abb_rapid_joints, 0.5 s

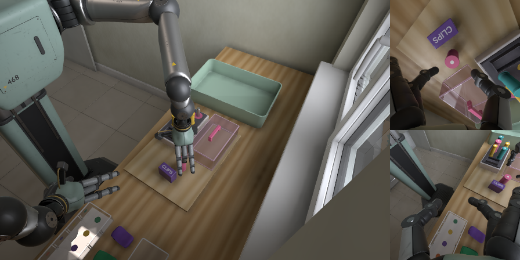R joints 81 58 -83 104 -72 43 112, 424 -159 252, -38 68 -63, 87 49 1, 52, tips 0 -35 145, 23 103 129, 0 34 146, -23 101 131. L joints 97 24 -117 85 -66 9 100, 581 153 121, 0 -1 -100, -63 78 -1, 64, tips 0 42 145, 23 -102 129, 0 -40 146, -23 -99 132. Torso joints 754. Base. Camera 859 -334 923, -27 58 -77, 88 47 4
T_ROB_R: MoveAbsJ [80.5,58.3,-83.3,103.9,-72.5,43.3,111.7], vmax, fine, tool0;
T_ROB_R: g_MoveTo 52.2;
T_ROB_R: Set_thumb [0.0,-35.5,144.6];
T_ROB_R: Set_index [23.0,103.0,128.7];
T_ROB_R: Set_middle [0.0,34.4,146.3];
T_ROB_R: Set_ring [-23.0,100.8,130.9];
T_ROB_L: MoveAbsJ [97.5,24.3,-117.0,84.6,-65.9,9.2,99.7], vmax, fine, tool0;
T_ROB_L: g_MoveTo 64.2;
T_ROB_L: Set_thumb [0.0,41.5,145.0];
T_ROB_L: Set_index [23.0,-102.4,129.2];
T_ROB_L: Set_middle [0.0,-40.4,146.4];
T_ROB_L: Set_ring [-23.0,-99.2,132.2];
Set_torso [754.3];
Set_base [0.0,0.0,0.0];

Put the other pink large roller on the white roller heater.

T_ROB_R: MoveAbsJ [80.5,58.4,-83.2,104.0,-72.5,43.3,111.7], vmax, fine, tool0;
T_ROB_R: g_MoveTo 53.2;
T_ROB_R: Set_thumb [0.0,-36.4,144.6];
T_ROB_R: Set_index [23.0,102.9,128.7];
T_ROB_R: Set_middle [0.0,34.6,146.3];
T_ROB_R: Set_ring [-23.0,102.9,129.4];
T_ROB_L: MoveAbsJ [95.6,23.0,-116.9,82.9,-64.6,8.0,100.1], vmax, fine, tool0;
T_ROB_L: g_MoveTo 64.9;
T_ROB_L: Set_thumb [0.0,41.6,144.9];
T_ROB_L: Set_index [23.0,-102.2,129.2];
T_ROB_L: Set_middle [0.0,-39.8,146.5];
T_ROB_L: Set_ring [-23.0,-103.3,128.1];
Set_base [0.2,-0.1,0.0];
